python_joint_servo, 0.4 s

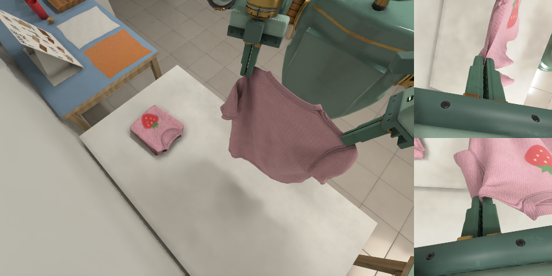R joints 115 26 -63 85 -143 145 165, 479 -116 578, 30 15 -94, -37 93 3, 3. L joints 153 34 -119 89 -71 88 -70, 477 144 586, 31 -31 -90, -95 -5 -31, 3. Torso joints 400. Base. Camera 786 67 948, -28 -31 -91, -71 71 -2
right.servo_j([2.010, 0.446, -1.091, 1.491, -2.491, 2.530, 2.877])
right.gripper.move(0.003)
left.servo_j([2.663, 0.601, -2.081, 1.559, -1.245, 1.532, -1.215])
left.gripper.move(0.003)
torso.move(0.400)
base.move(0.000, 0.000, 0.000)

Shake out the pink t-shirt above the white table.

right.servo_j([2.011, 0.446, -1.093, 1.492, -2.491, 2.531, 2.876])
right.gripper.move(0.004)
left.servo_j([2.664, 0.601, -2.081, 1.560, -1.246, 1.532, -1.214])
left.gripper.move(0.002)
